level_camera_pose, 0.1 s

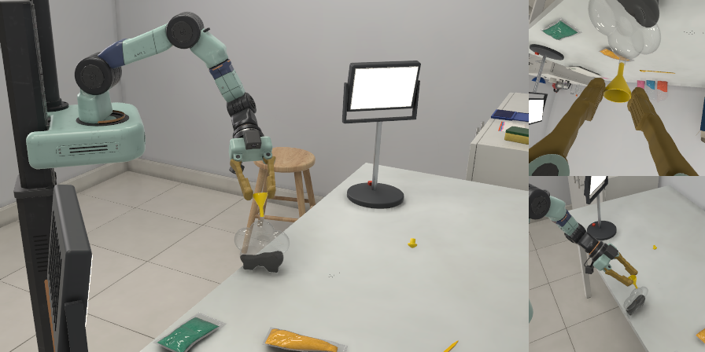R -6 457 1128, 19 56 -81, 98 -1 22, 29. Camera 622, 0 35 94, 100 -1 0
R498614532519556419598499522029

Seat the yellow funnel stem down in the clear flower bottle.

R499614530517567427598500522023
